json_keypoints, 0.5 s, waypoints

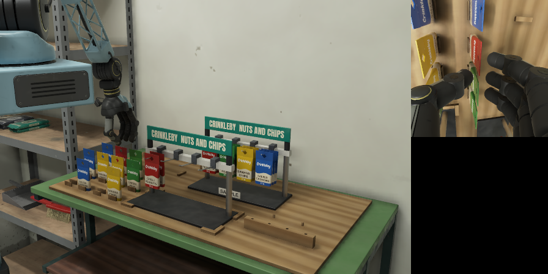R 567 541 167, 18 5 -98, 94 28 19, 18, tips 0 -22 176, 30 19 178, 0 20 178, -30 20 178. Camera -186 -925 614, 60 75 -26, 78 -62 0
{"arm": {"points": [545.7, 535.0, 284.9, 549.6, 535.1, 163.4, 585.4, 546.0, 170.6], "thumb": [0.0, -21.8, 175.9], "index": [30.3, 19.3, 178.1], "middle": [0.0, 19.5, 177.8], "ring": [-30.3, 19.9, 177.6]}}

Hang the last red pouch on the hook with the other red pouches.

{"arm": {"points": [560.8, 538.3, 272.0, 556.0, 536.8, 150.6, 592.4, 548.0, 155.1], "thumb": [0.0, -22.1, 175.8], "index": [30.3, 20.0, 178.1], "middle": [0.0, 19.6, 177.8], "ring": [-30.3, 20.0, 177.6]}}
